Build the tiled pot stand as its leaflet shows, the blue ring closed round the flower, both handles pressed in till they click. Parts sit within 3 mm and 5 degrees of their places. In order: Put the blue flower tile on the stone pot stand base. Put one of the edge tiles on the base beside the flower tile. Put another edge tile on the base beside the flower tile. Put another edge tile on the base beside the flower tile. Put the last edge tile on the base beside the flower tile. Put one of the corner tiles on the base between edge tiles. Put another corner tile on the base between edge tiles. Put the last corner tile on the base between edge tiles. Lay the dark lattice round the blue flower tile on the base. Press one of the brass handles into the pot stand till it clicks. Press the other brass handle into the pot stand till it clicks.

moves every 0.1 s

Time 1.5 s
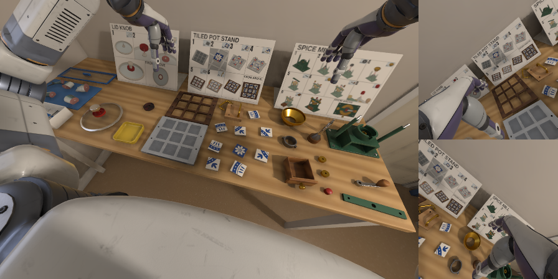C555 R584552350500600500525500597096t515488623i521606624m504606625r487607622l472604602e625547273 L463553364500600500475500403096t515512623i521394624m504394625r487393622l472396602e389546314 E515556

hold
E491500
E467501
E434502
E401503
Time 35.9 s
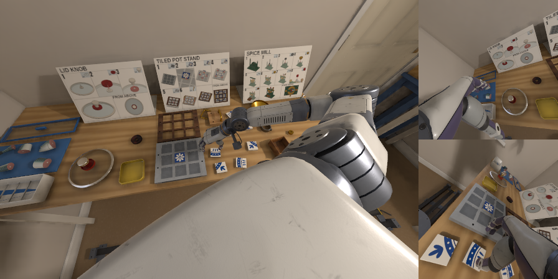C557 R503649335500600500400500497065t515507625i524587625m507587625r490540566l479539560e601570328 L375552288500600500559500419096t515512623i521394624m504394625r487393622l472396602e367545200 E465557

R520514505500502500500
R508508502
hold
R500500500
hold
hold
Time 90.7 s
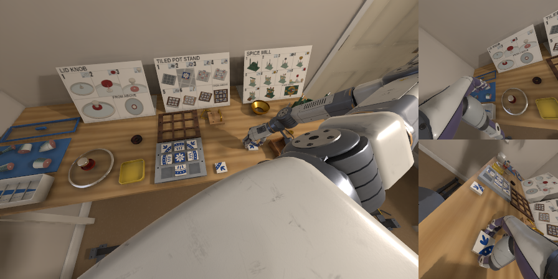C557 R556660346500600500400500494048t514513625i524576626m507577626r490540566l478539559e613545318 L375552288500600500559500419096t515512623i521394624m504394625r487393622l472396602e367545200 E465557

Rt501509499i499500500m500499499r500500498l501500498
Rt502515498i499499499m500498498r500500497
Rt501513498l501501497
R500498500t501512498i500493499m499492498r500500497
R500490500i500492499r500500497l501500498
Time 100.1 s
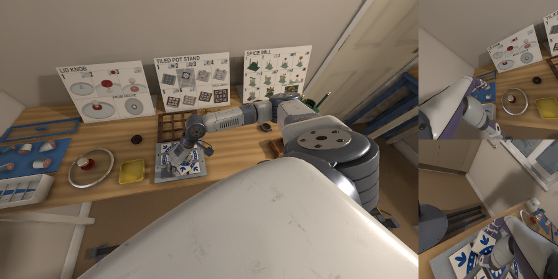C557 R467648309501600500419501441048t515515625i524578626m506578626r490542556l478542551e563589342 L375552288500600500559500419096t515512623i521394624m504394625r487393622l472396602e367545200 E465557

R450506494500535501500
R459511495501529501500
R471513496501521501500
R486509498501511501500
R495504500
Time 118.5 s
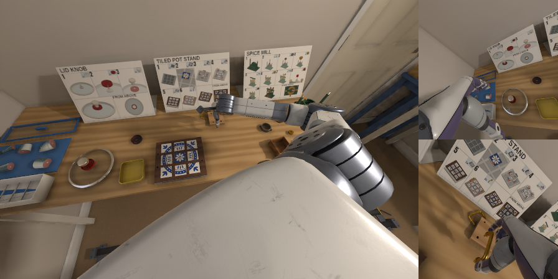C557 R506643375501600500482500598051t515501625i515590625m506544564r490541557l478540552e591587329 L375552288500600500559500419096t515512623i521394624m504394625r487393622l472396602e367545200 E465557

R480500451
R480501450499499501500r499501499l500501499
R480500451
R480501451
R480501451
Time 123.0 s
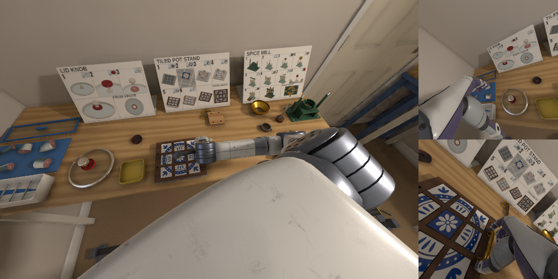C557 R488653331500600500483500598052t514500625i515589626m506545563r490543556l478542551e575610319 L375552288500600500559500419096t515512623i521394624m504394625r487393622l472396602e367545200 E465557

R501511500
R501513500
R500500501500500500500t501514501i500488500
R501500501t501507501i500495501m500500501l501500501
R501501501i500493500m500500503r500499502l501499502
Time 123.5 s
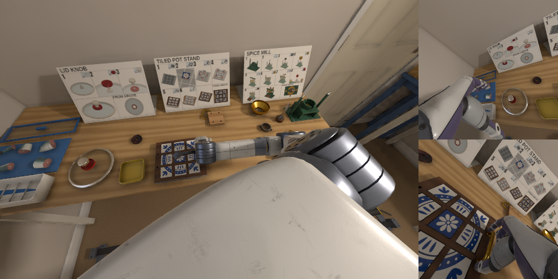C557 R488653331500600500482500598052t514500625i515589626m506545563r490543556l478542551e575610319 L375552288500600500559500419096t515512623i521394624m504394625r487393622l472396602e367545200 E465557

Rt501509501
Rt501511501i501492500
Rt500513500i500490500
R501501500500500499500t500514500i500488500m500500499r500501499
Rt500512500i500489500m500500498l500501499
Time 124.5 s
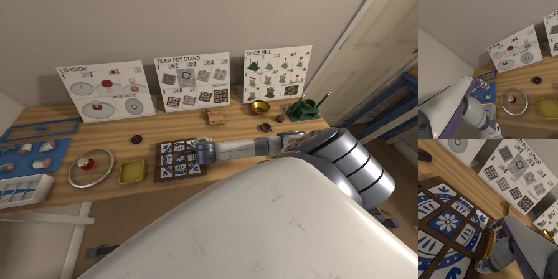C557 R488653330501600500482500598052t515501625i516590626m506545564r490543556l478542551e575610319 L375552288500600500559500419096t515512623i521394624m504394625r487393622l472396602e367545199 E465557

R501496501i499493500m500500501r500500501l501499501
R501495501
R500496500i499494500r500499501
Rm500500501 L501500499
Rt499505500
Rt499505501r500500501l500500501
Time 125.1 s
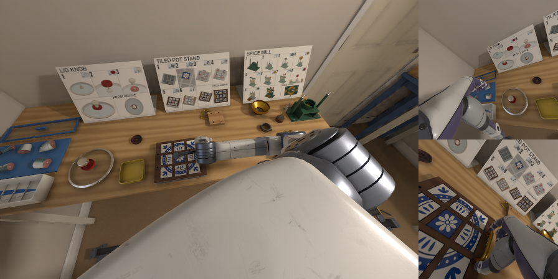C557 R488652330501600500482500598052t515500624i515590625m506545565r490542558l479541553e575610319 L375552288500600500559500419096t515512623i521394624m504394625r487393622l472396602e367545199 E465557

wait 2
Rt499504500i500496500
Rt500501500i500499500
Rt500499500i500501500
Rt500496500i500503500
Rt500494500i500507500
Rt500493500i500510500m500499504r500500502l500499502
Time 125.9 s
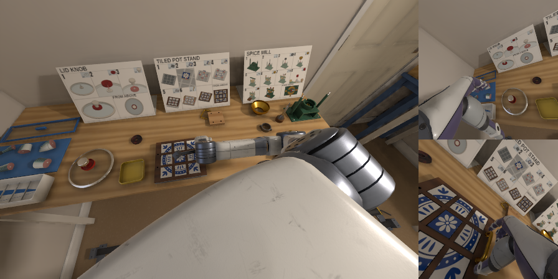C557 R488652330501600500482500598061t514495624i515596625m506545565r490542559l478541553e575610319 L375552288500600500559500419096t515512623i521394624m504394625r487393622l472396602e367545199 E465557

Rt501496500m500500506r500500503l500499504
Ri500503500m500500506r500501504l500500503
R500499500m500500505r500500502l500500503
R500493500r500500502
R500487500m500499502
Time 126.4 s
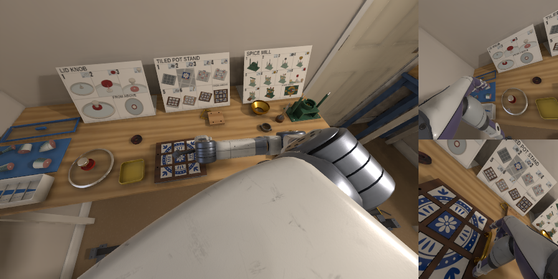C557 R488650331501600500482500598066t515492624i515601625m506544573r490542563l478540558e575610319 L375552288500600500559500419096t515512623i521394624m504394625r487393622l472396602e367545199 E465557

R500485500r500500502l501500501
R500484503499501500500m500500501r500499501
R501481513500503498500r500499501
R501479526501505496500r500499501l500499501
R502485540501508493500e485491518
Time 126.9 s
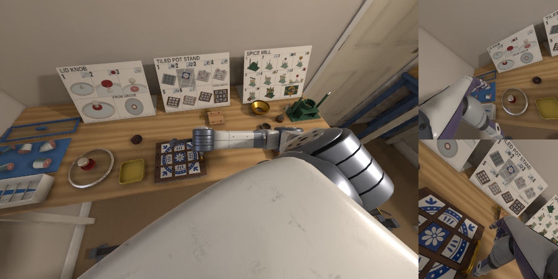C557 R489640338505600501488500599066t515492624i515601625m506544574r490541565l479540559e572609323 L375552288500600500559500419096t515512623i521394624m504394625r487393622l472396602e367545200 E465557

R502492548500510492500r500499501
R502497552500512491500r500499501
R503499552500512491500
R503500552500511492500
R503500552500511492500
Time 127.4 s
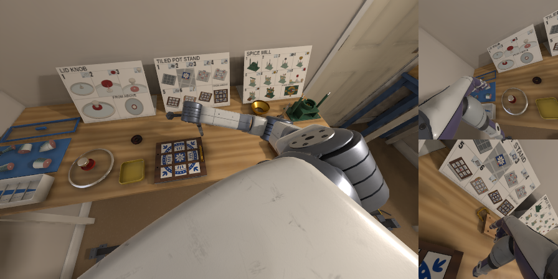C557 R490639366520598497509501600066t515492624i515601625m506544574r490540566l478539559e561605331 L375552288500600500559500419096t515512623i521394624m504394625r487393622l472396602e367545199 E465557

R503500551500511491500e476489516
R503500552499511491500e474487517
R503502553499511492500
R503507552499511492500
R503518547499510493500
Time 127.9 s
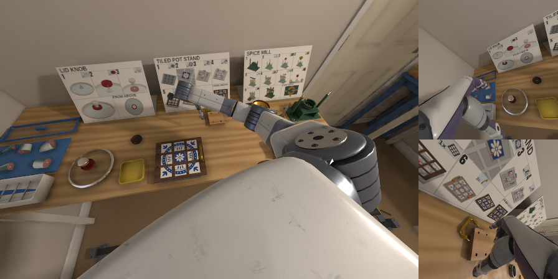C557 R492641393534593489529501596066t515492624i515601625m506544574r490540566l478539559e546599339 L375552288500600500559500419096t515512623i521394624m504394625r487393622l472396602e367545199 E465557

R502527538499508494500
R502530526500505496500
R501526515501502498500
R500516506501501499500
hold
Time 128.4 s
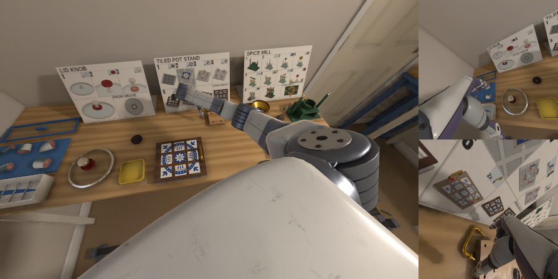C557 R493652402538591485537500593066t515492624i515601625m506544574r490540566l478539559e534598339 L375552288500600500559500419096t515512623i521394624m504394625r487393622l472396602e367545199 E465557

hold
hold
hold
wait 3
R499500500
hold
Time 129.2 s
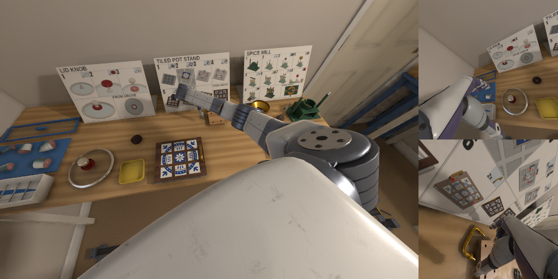C557 R493652402538591485536500593066t515492624i515601625m506544574r490540566l478539559e534598339 L375552288500600500559500419096t515512623i521394624m504394625r487393622l472396602e367545199 E465557

hold
hold
R499508501t500498499i500502499
R498515502
R498517502
R499514502t500499500i500503499
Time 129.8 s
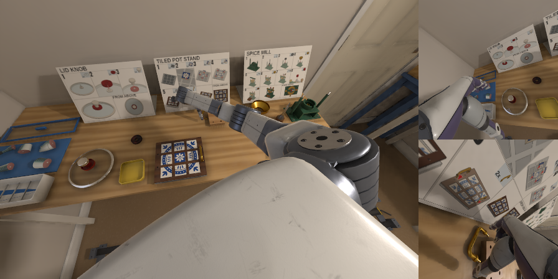C557 R492657403538591485536500593066t515491624i515599626m506544574r490540566l478539559e531599338 L375552288500600500559500419096t515512623i521394624m504394625r487393622l472396602e367545199 E465557

R499512501
R500509500
hold
R500501500
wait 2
Rt500514501i500490500
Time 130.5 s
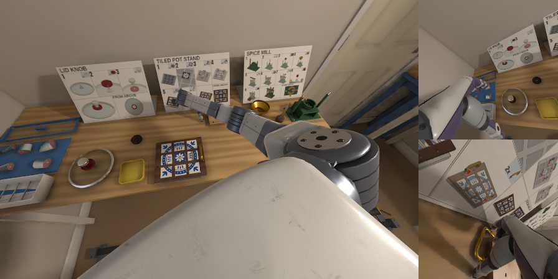C557 R492661403538591486536500593067t515490624i515600625m506544574r490540566l478539559e529599337 L375552288500600500559500419096t515512623i521394624m504394625r487393622l472396602e367545199 E465557

hold
Rt500512500i500490500
Rt500501500i500502500
Rt500503501i500497501m500500499r500500499
Rt501507502i501492502m500500497r500500497l501500497
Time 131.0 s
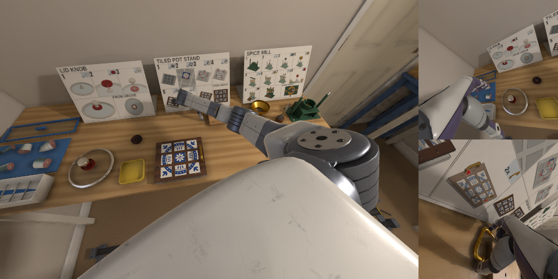C557 R492661403538591485536500593056t514499624i515595626m506544574r490540566l478539559e529599337 L375552288500600500559500419096t515512623i521394624m504394625r487393622l472396602e367545199 E465557

Rt501508501i501489501
Rt501509501m500500497r500500497
R501498500m500500497r500500497l501501497
R500493500t501509501m500500497r500500497
R500487500m500500497r500500497
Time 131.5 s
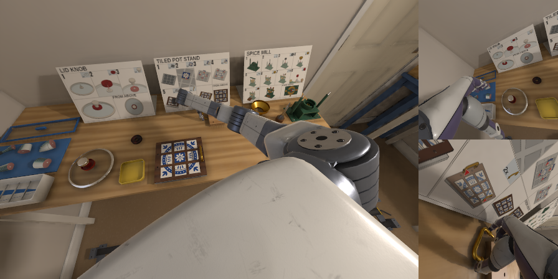C557 R492660403538591485536500593054t515499625i515593626m506544569r490540561l479540555e530599337 L375552288500600500559500419096t515512623i521394624m504394625r487393622l472396602e367545199 E465557

R500485500m500500497r500500497l500500498
R507484496500497501500e520497504
R517483487500491501500m500500497r500501497l500500498e543501502
R531486478500484500500
R540493471500479500500m500500497l500501499
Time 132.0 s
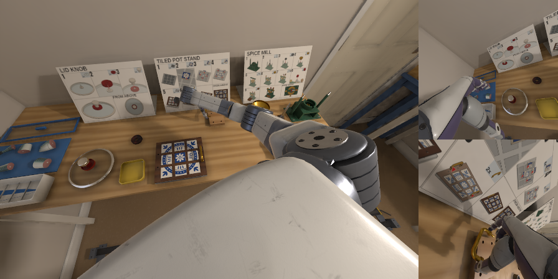C557 R499652399539592491524499597054t515499625i515593626m506544565r491541557l479540552e547599338 L375552288500600500559500419096t515512623i521394624m504394625r487393622l472396602e367545199 E465557

R544498468499477500500
R545499467499476500500m500501498r499501499l500501499
R544500467499475500500e575473484
R544500467500475500500e571461483
R545503466499476500500r500502499l500501500e565453482
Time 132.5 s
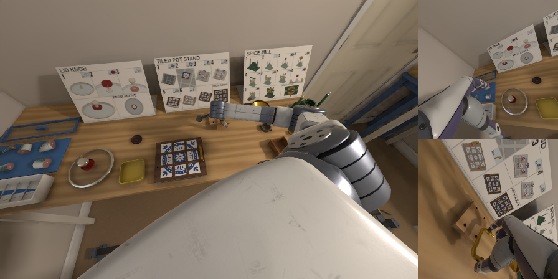C557 R522651383540591509480499598055t515499625i515593626m506545563r490542556l478541551e586590331 L375552288500600500559500419096t515512623i521394624m504394625r487393622l472396602e367545199 E465557

R545507467499476500500
R538512471499480500500
R528516479499485500500
R516515488499491500500
R507509495
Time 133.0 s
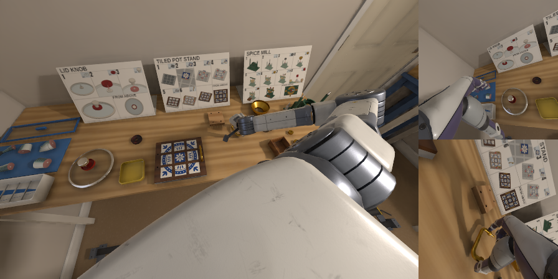C557 R539657371535591520451500587055t515499625i515593626m506545563r490543556l478542551e605570324 L375552288500600500559500419096t515512623i521394624m504394625r487393622l472396602e367545199 E465557

hold
hold
hold
hold
R500503500
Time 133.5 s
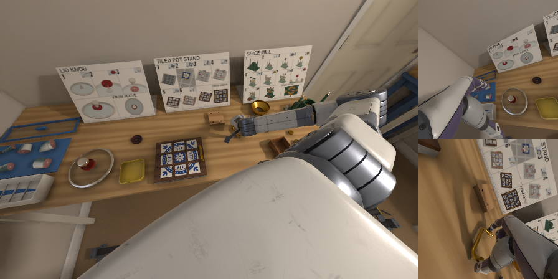C557 R540658371535591520450500587055t515499625i515593626m506545563r490543556l478542551e605570324 L375552288500600500559500419096t515512623i521394624m504394625r487393622l472396602e367545199 E465557

R500506500500499501500
R500507500
R500505500
hold
hold
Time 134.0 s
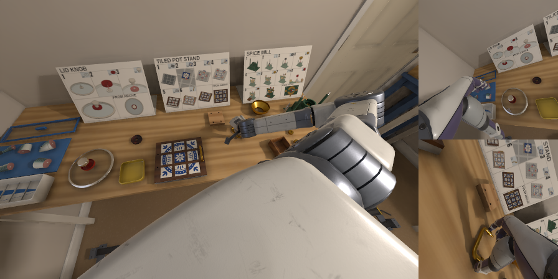C557 R539660370534592520449500586055t515499625i515593626m506545563r490543556l478542551e605571324 L375552288500600500559500419096t515512623i521394624m504394625r487393622l472396602e367545199 E465557

R500500500
hold
Rt500507501i500494501
Rt500502500i500498500
Rt500499500i500501500
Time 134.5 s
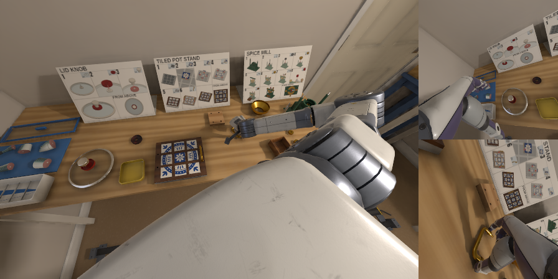C557 R539660370534592520449500586056t515499625i515593626m506545563r490543556l478542551e605571324 L375552288500600500559500419096t515512623i521394624m504394625r487393622l472396602e367545199 E465557

Rt500497500i500503500
Rt500496500i500504500
hold
Rt500498500i500504500m500499505r500498504l501498503
Rt500498500m500499506l500499503
R500499500i500502500m500500506r500498507l500499504
